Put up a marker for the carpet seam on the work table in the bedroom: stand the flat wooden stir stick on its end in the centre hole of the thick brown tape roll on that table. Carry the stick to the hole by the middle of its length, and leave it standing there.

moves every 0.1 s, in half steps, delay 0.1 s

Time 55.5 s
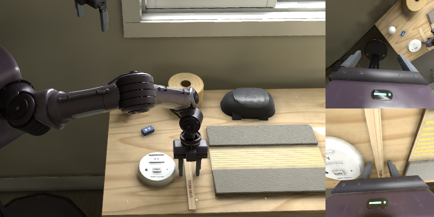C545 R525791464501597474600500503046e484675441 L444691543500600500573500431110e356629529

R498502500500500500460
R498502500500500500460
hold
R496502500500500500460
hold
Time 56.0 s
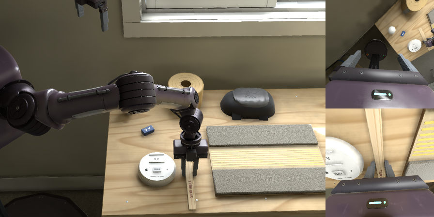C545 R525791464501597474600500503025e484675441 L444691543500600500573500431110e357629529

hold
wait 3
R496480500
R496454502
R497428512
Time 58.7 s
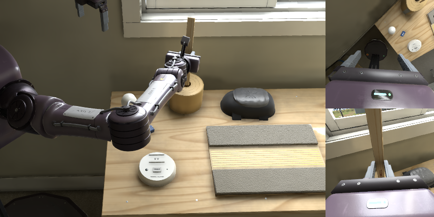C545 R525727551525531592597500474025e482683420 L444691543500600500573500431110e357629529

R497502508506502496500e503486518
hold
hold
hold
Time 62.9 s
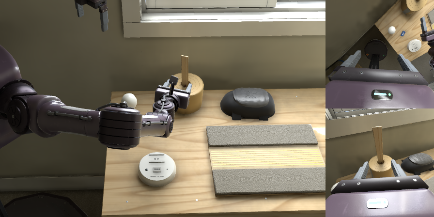C545 R517744528526528592596501472066e476675413 L444691543500600500573500431110e357629530

hold
R496500500
hold
hold
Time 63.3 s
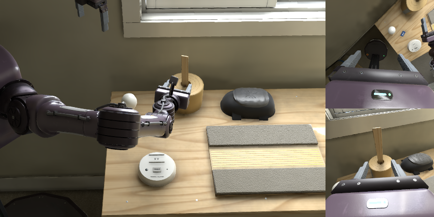C545 R517744527526528592596501472066e475674412 L444691543500600500573500431110e357629529

hold
hold
hold
hold
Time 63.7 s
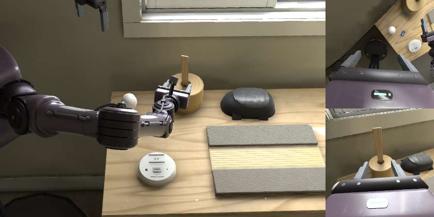C545 R517744527526528592596501472066e475674412 L444691543500600500573500431110e357629529

done
